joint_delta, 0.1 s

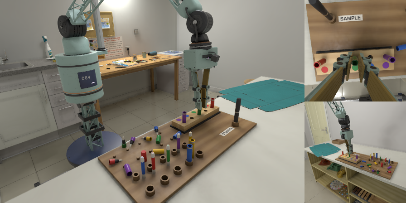R joints -13 58 81 -4 36 28, 955 196 102, 10 -2 -99, -21 -98 0, 16. Torso joints 227. Base. Camera 1399 -447 440, -72 58 -39, 64 76 -5

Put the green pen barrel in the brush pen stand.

R500506500499493501497 B500500500
